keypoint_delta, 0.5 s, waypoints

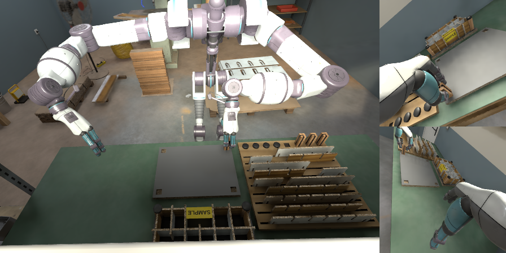R -456 585 512, 0 100 0, 75 0 -66, 119, tips 21 -14 152, 30 130 154, 6 130 155. L 139 694 580, -1 100 -2, -2 2 100, 22, tips 21 -36 153, 30 -78 155, 6 -78 154. Base. Camera 772, -4 71 70, 100 6 0

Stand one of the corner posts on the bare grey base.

R500500500t500500500i500500500m500500500 L500501500500500513501499485t500507500i500492500m500493500 B500500500
